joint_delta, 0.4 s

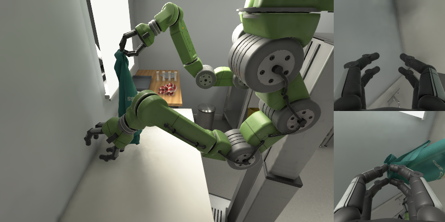R joints -11 -6 79 80 154 119 -46, 587 -34 559, 75 40 -53, -48 -23 -85, 0, tips 19 -8 144, 18 7 144, -18 7 144, -18 -8 145. L joints 21 -41 62 105 161 96 132, 498 312 324, 72 10 -69, -69 4 -72, 45, tips 18 31 147, 18 -30 147, -18 -30 147, -18 31 147. Torso joints 832. Base. Camera 158 609 711, 28 -80 -53, -94 -33 1

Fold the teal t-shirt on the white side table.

R491498501505505501496500t500524485i500465475m500466476r500536476 L506492494508507493497505t500502500i500497500m500498500r500502500 B500500500
